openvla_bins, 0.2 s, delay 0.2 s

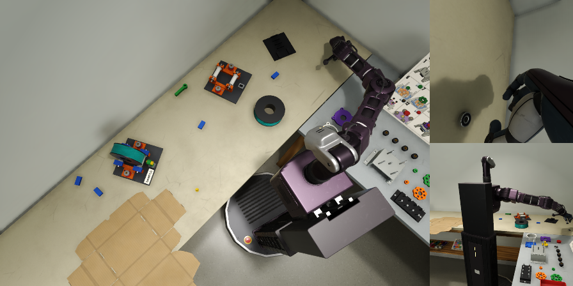R 592 -452 1431, 49 13 86, -25 -92 29, 21, tips 13 16 91, 14 63 92, 6 36 63, -8 34 55, -18 33 50. Base. Camera 1305, -1 -29 -96

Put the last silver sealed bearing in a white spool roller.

133 135 144 128 128 129 65 128 128 128 128 128 128 128 128 128 128 128 128 128 128 128 128 128 128
